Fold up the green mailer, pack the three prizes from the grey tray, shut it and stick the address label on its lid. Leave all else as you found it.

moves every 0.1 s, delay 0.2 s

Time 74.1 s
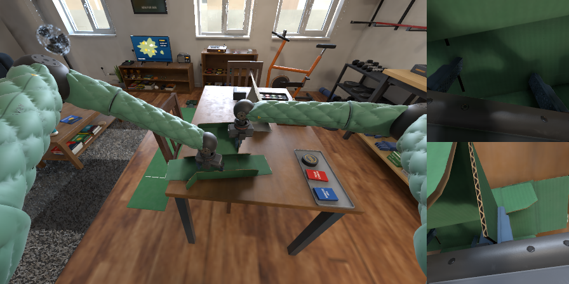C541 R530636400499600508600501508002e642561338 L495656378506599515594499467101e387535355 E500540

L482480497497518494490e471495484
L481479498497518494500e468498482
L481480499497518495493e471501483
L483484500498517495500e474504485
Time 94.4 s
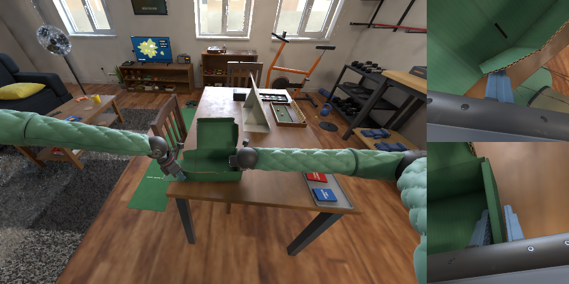C541 R531656390498580560600500505022e653591325 L465654363538593502557478421000e338547322 E500540

L538498515496487510500
L543499505496487512500
L541499495497487512500
L535499488497487511500e550492532
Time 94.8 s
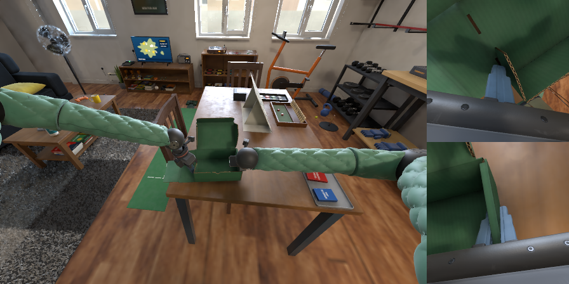C541 R531655390498580561600500504009e652590324 L477653373527596501574480436000e353543336 E500540

L521498485498487506500e533495519
L510495486498488502500
L500478495499493499500
R500504500503501500500 L495461504500497497500
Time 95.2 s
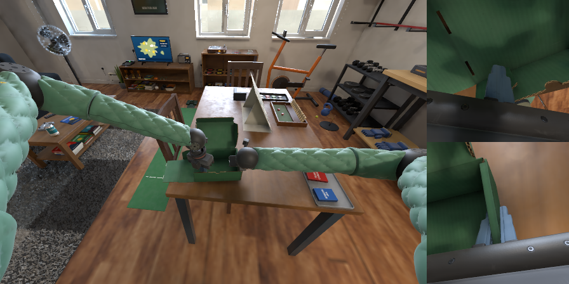C541 R530655389497579561600500505009e652590324 L489653369514599501587488452000e371539348 E500540

R501504500 L490454513501498496500e481483485
L486463518501496496500e481488485
L482478524503491494500e477498484
L478492528504486493500e475508484
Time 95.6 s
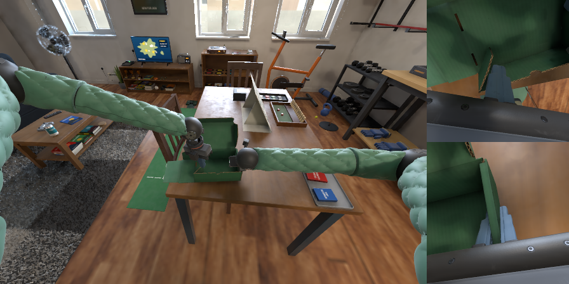C541 R531655389497579561600500504009e652590324 L487638372518598502589485457000e367533344 E500540

R500504500 L474500530504485493500e477513485
L473501532505484493500e478514485
L473500532505484492500e479514485
L474500532505484492500e481513486
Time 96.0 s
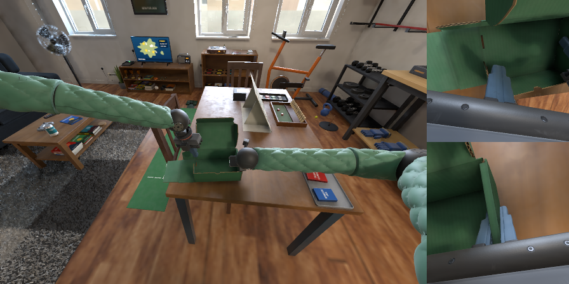C541 R531655389497579561600500504009e652590324 L477635385526596511594478474000e356533337 E500540

L474500531505485493500
L474502531505485493500
L478508529504486494500
L482517525504488495500e498517500
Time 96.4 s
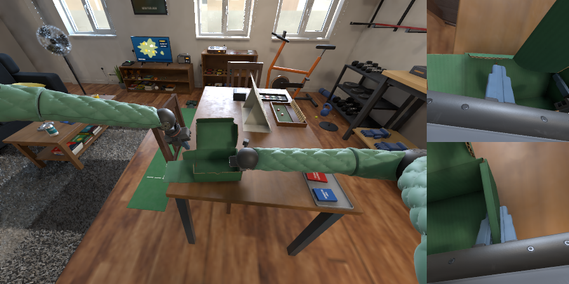C541 R531655389497580561600500504009e652590324 L466635398532591525595468494000e347537329 E500540

L491531519503493497500e506520508
L499540508e510525512
L505533486e505520507
L507518467e498515499
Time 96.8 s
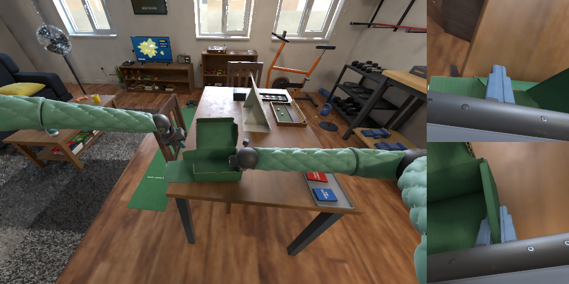C541 R531655389497580561600500505009e653590325 L460645408534588533592462506000e344543328 E500540

L508505462e495508496
L511501466
L521499473500500504500
L530500478499500508500e528500526
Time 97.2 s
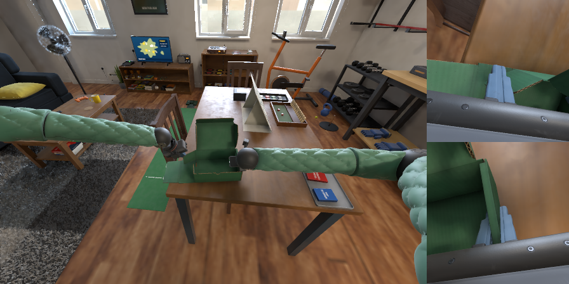C541 R531656389497579561600500505009e653590324 L463653397534588533592462506000e343551327 E500540

L539499488499500510500e542494537
L544499497499500511500e553491543
L541498508499500512500e557491542
L534499514499501511500e553493535
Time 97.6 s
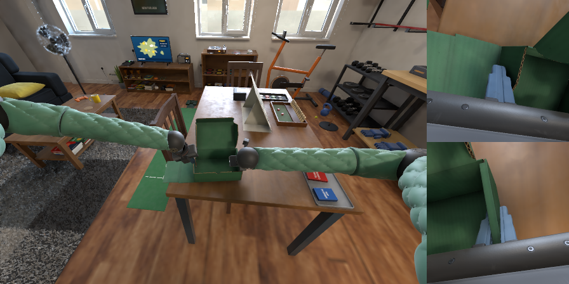C541 R531655389497579561600500505009e653590325 L476653390524591533596473506000e352549335 E500540

L522498516499501507500
L509498514500500503500
L501498508
hold
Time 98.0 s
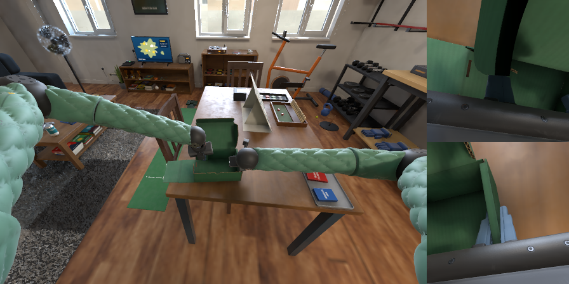C541 R530655389497579561600500504009e652590324 L487653395512594531599486506000e370546348 E500540

hold
hold
L498476495500500499500
L494455489500500498500e485478489
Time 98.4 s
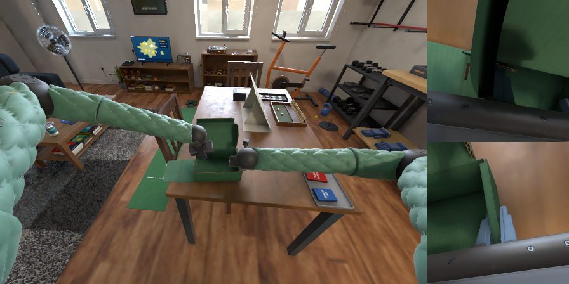C541 R531655389498579561600500504009e652590325 L488653397511594532599486506000e372546349 E500540

L482452484498500498500e476474482
L470465481496500499500e469482477
L457482480493501501500e466490474
L449495479491501502500e465496472
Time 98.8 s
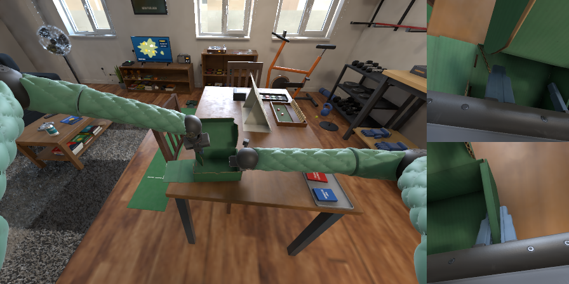C541 R531655389497579561600500504009e652590324 L483637392513594530599484506000e365537344 E500540

L444503481490501503500
L445508484490501504500
L446515490490501505500e475507478
L447521497491501505500e483508484
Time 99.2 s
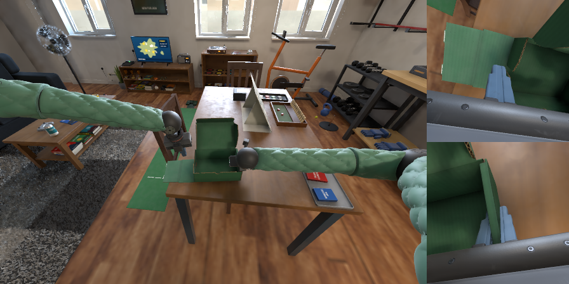C541 R531655389497579561600500504009e652590325 L465635385511597520599487507000e349534331 E500540

L449525502491501506500e489510490
L452529504491500506500e492513494
L465538503494500505500e499518502
L480542502497500503500e504521508
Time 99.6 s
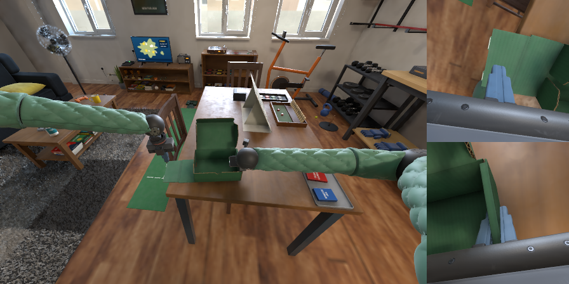C541 R531655389497579561600500505009e653590325 L440645383504600504600496506000e340537322 E500540

L492529500e506515509
L498509499
hold
hold
